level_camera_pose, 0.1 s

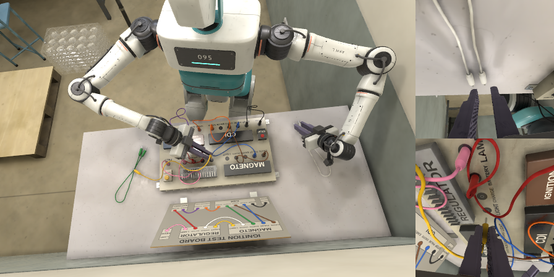R -78 927 285, 65 74 -19, 27 0 96, 9. L 330 970 426, -26 69 68, -93 0 -36, 21. Base. Camera 1017, -8 93 36, 100 9 0
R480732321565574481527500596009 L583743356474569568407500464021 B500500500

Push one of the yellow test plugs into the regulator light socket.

R480735321565574481527500596000
